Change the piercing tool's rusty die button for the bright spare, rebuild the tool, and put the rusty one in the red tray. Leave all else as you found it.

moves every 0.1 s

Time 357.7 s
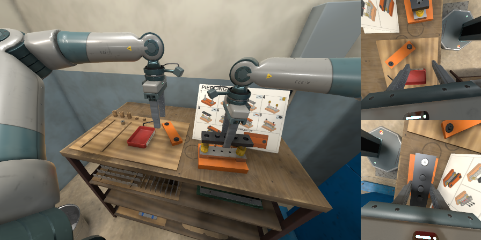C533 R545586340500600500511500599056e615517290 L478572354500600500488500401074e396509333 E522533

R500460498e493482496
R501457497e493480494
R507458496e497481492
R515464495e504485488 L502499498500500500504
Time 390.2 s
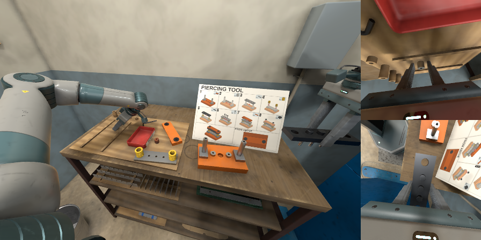C533 R614570326500600500511500599056e649522250 L402611395431571514480500402042e385534337 E522533

L499496498497496484500
L499495498495494474500
L499494498495492467500
L500493498495493464500
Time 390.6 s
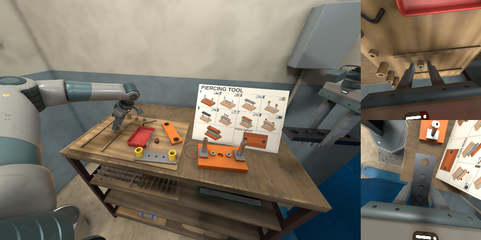C533 R614570326500600500511500599056e650522250 L402610395450586507486500401042e378535332 E522533

L501491499495495463500
L502490499496498463500
L503489499496499463500
L502490499497500469500
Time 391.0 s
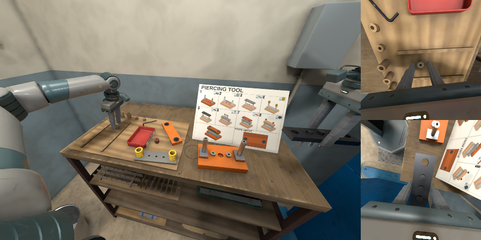C533 R614570326500600500511500599056e650522250 L403607395486599501489499401042e367540323 E522533

L501492499498500479500
hold
hold
L501498499
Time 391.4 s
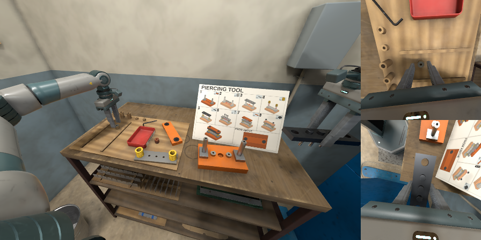C533 R614570326500600500511500599056e650522250 L403606395500600500488500401042e364542319 E522533

hold
hold
L500503498
L500507498
L500510498
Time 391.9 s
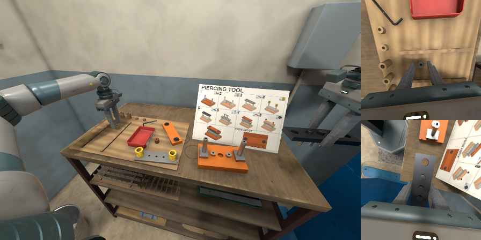C533 R614570326500600500511500599056e650522250 L403607395500600500488500401042e364543319 E522533

L500510498e501500501
L500507498
hold
hold
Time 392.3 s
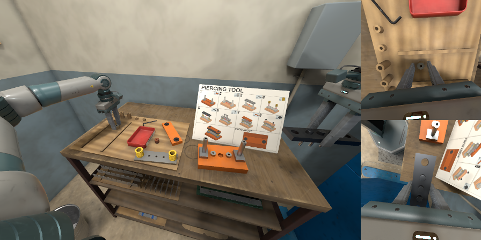C533 R614570326500600500511500599056e650522250 L403610395500600500489500401042e363543319 E522533

hold
hold
L500499499500500500460
L500499499500500500460
L500499498500500500468
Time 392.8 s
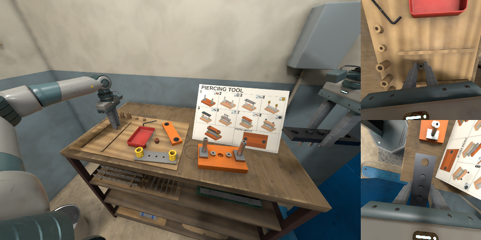C533 R614570326500600500511500599056e650522250 L403610395500600500488500401023e363543319 E522533

hold
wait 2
L500486498
L500472499
L501451499
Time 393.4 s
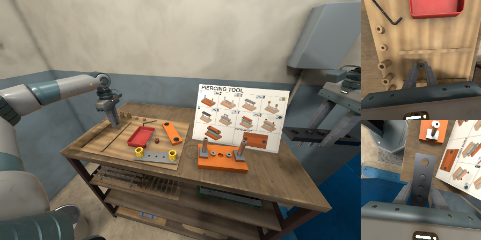C533 R614570326500600500511500599056e650522250 L403608395500600500489500401023e363542319 E522533

L501436499
L501426498e510474504
L504425496e513471506
L516433491e514471506
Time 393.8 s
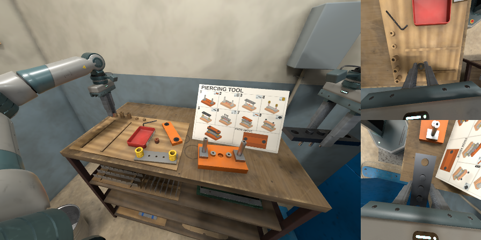C533 R614570326500600500511500599056e650522250 L403585395500600500489500401023e365536319 E522533

L532445486e515475507
L549464479e515479508
L562479475e516482510
L569491471e517484511
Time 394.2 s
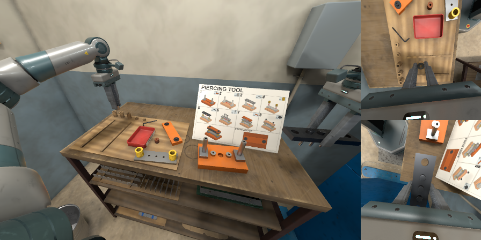C533 R614569326500600500511500599056e650522250 L417574389499600500489500401023e369529321 E522533

L573496470
L574499469
L575499468
L575500468e531481519
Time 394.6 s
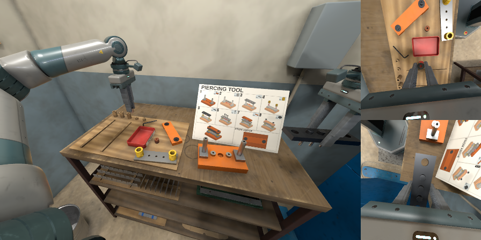C533 R614569326500600500511500599056e650522250 L440573381499600500488500401023e376524326 E522533

L575499468e534479519
L575499468e539477520
L575499469e542478520
L576499469e547478521
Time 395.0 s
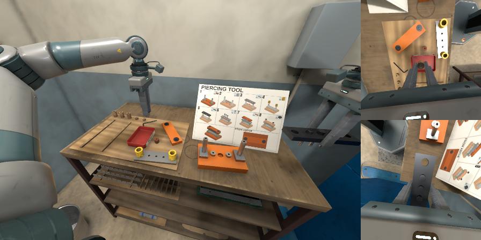C533 R614569326500600500511500599056e649522250 L462573372499600500488500401023e386517331 E522533

L576500469e550479521
L576499469e554479520
L575499468e557479518
L575499469e560481517
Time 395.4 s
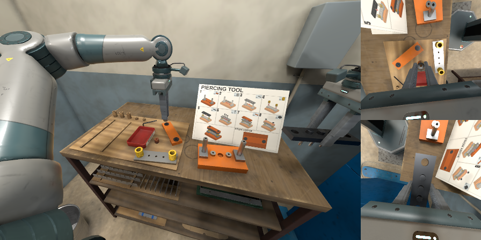C533 R614569326500600500511500599056e649522250 L485573364499600500489500401023e402510337 E522533

L576499468e563481515
L576499469e566483513
L575500469e568484510
L575500469
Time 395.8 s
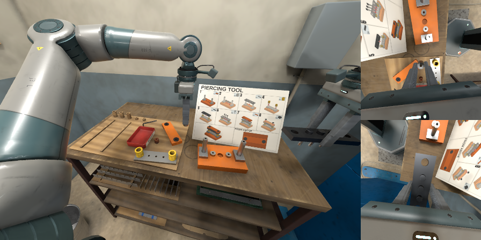C533 R614570326500600500511500599056e649522250 L505574356499600500488500401023e422504341 E522533

L575499469
L575499468
L574500469e572493498
L568505471
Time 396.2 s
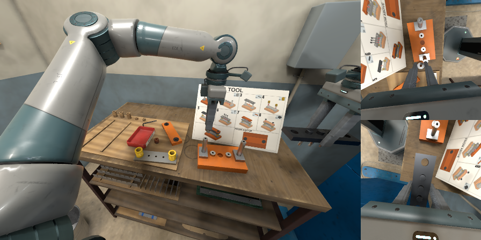C533 R613570326500600500511500599056e649521250 L530574346499600500488499401023e443500342 E522533

L560512475
L543528481
L526543488
L512555493e518524512
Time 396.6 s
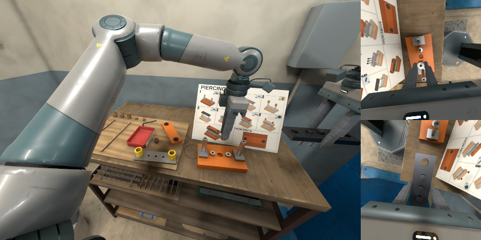C533 R613569326500600500511500599056e649521251 L543582341499600500489500401023e459502342 E522533

L504559497
L501555498
L500547498
L500531498
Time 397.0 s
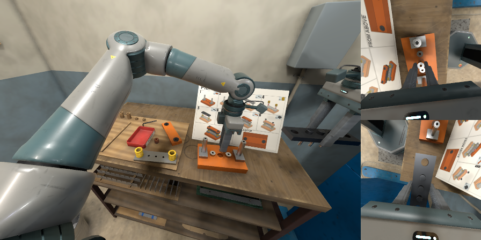C533 R613570326500600500511500599056e649522250 L544599341500600500488500401023e462509346 E522533

hold
hold
hold
hold
L499499499
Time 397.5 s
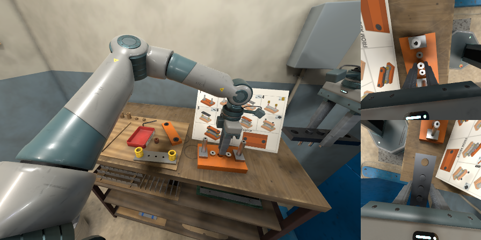C533 R613570326500600500511500599056e649522250 L544602341500600500488500401023e463511347 E522533

hold
hold
L499499499
hold
L499499499
hold
L499499499
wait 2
L499503498
L498507498
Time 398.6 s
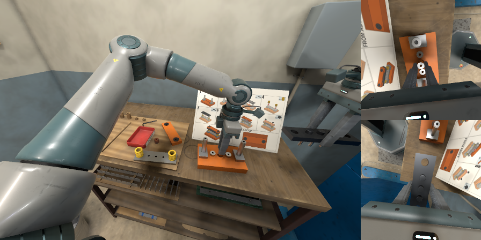C533 R613570326500600500511500599056e649522250 L544602341500600500488500401023e462511347 E522533

L498510498
L498509498
L499506499
L499503499
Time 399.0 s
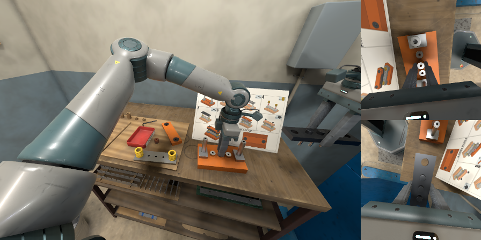C533 R613570326500600500511500599056e649522250 L544605341500600500488500401023e462513348 E522533

L499503499
L498503497
L499503497
L500503497
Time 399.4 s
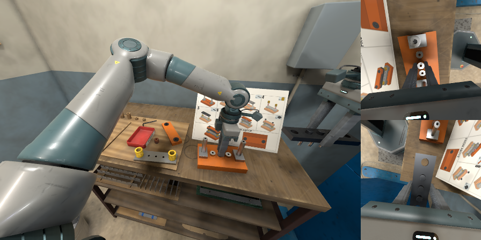C533 R613570326500600500511500599056e649522251 L544605341500600500489500401023e462513348 E522533

L500503498
L500503500500500500500
L498503499
hold
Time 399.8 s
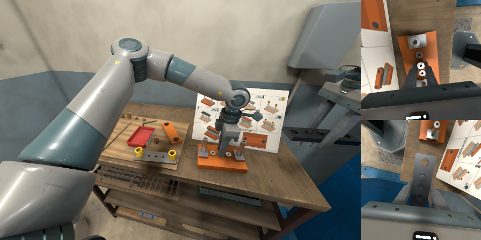C533 R613570326500600500511500599056e649522251 L544605341500600500489500401023e463513348 E522533

L499503498
L500503497
L500504498
L499504498
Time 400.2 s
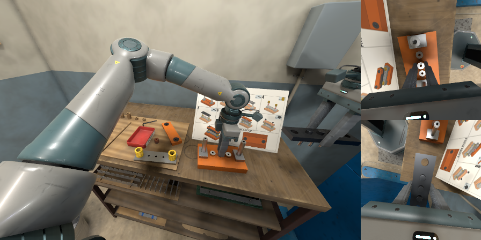C533 R613570326500600500511500599056e649522251 L544605341500600500489500401023e463513348 E522533

L499504499
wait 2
L499501499
L499498499
L499497499
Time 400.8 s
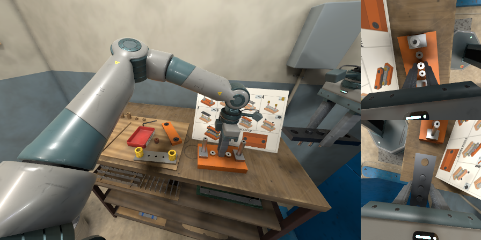C533 R613570326500600500511500599056e649522251 L544605341501600500489500401023e462513348 E522533

L499496499
hold
hold
hold
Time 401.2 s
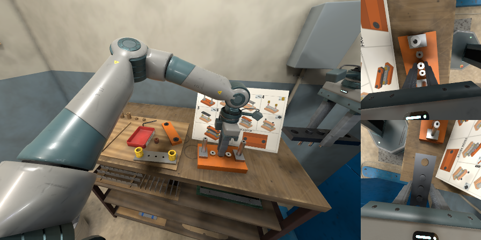C533 R613570326500600500511500599056e649522250 L544604341500600500489500401023e462513348 E522533

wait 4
L500499498
hold
hold
L500500498
L500501498
L498502498500499500500
hold
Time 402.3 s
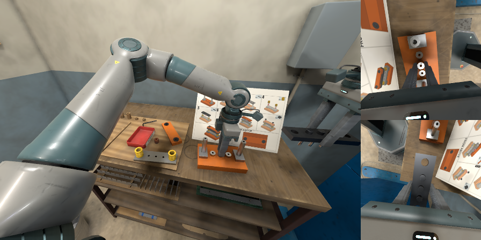C533 R613570326500600500511500599056e649522250 L544605340500600500489500401023e462513348 E522533

L499501497
L502500497500501500500
L501500499
L500500501
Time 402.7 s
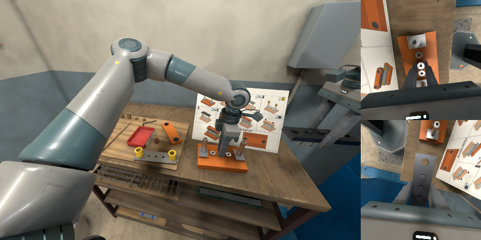C533 R613570326500600500511500599056e649522250 L544605340500600500489500401023e463513348 E522533

L499500499500500500500
L498500497501498500500e502498498
L500500497e504498498
L501500499e505500499
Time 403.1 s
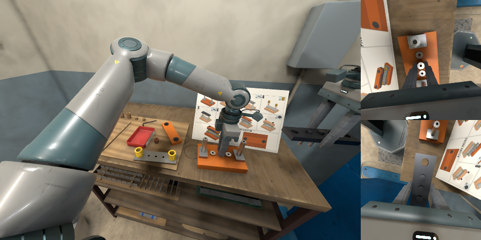C533 R613570326500600500511500599056e649521250 L544605340500600501490501401023e463512347 E522533

L499500499500501501500e502503501
L497500499499502500500e499503502
L497502499e499504502
L499503498500500500500e501504502
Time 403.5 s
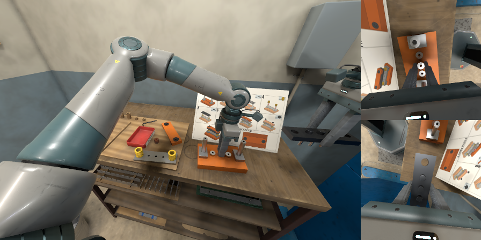C533 R613570326500600500511500599056e649522250 L544605341500600500488500401023e462512348 E522533

L499504498e504504501
hold
hold
hold
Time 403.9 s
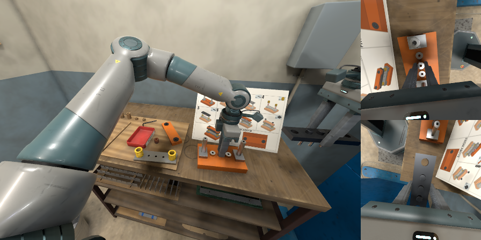C533 R613570326500600500511500599056e649522251 L544605341500600501489501401023e463512347 E522533

hold
L498501497
L498500497500501500500
L499500498
L500500499
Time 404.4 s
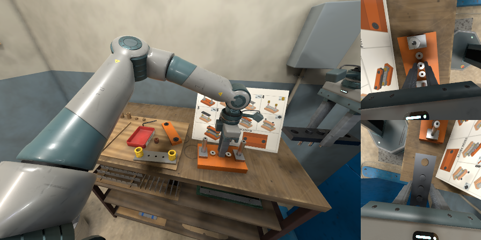C533 R613570326500600500511500599056e649522250 L544605340501600501489501401023e463512347 E522533

L499500500499499501500
L497500500499498501500
L497500499
L497500497
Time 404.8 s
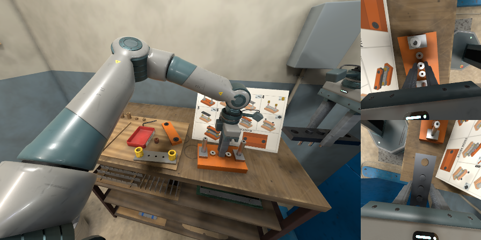C533 R613569326500600500511500599056e649521250 L544605341500600500489500401023e463512348 E522533

L499500497500500500500
L500501498500502500500
L499501499
L498501500
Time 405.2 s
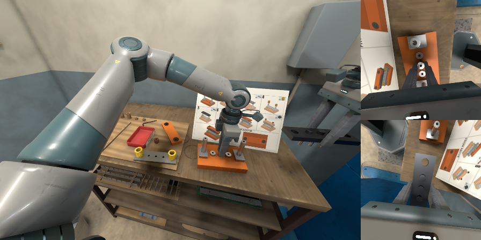C533 R613570326500600500511500599056e649521250 L544605340500600500489500401023e463512347 E522533

L498502499
L498503498500499501500
hold
hold
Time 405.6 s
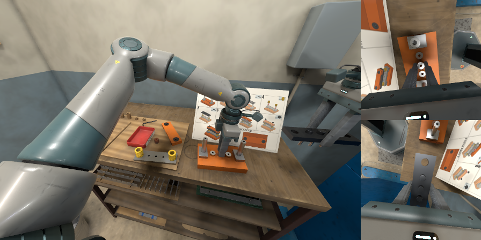C533 R613570326500600500511500599056e649522251 L544605341500600500488500401023e463512348 E522533

hold
hold
L498500498
L498498498
L498497498
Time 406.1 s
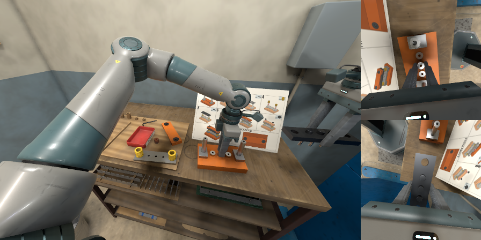C533 R613570326500600500511500599056e649522250 L544605340500600500489500401023e463512347 E522533

L498496498
L498496498500500500500
hold
hold
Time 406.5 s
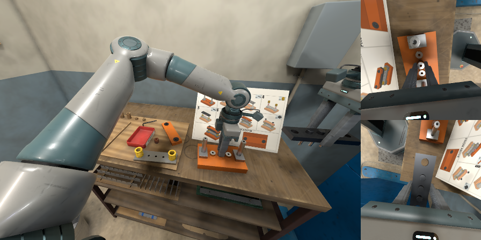C533 R613569326500600500511500599056e649521250 L544605340500600500489500401023e463512347 E522533

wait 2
L500500499
L500501499
L501502499
L501502499500501500500
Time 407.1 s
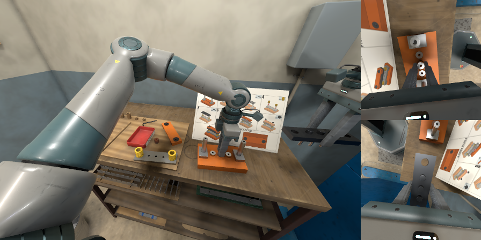C533 R613569326500600500511500599056e649521250 L544605340500600500489500401023e463512347 E522533

L500502500500500500500
L499501500500499500500
L498501499500498500500
L498501498
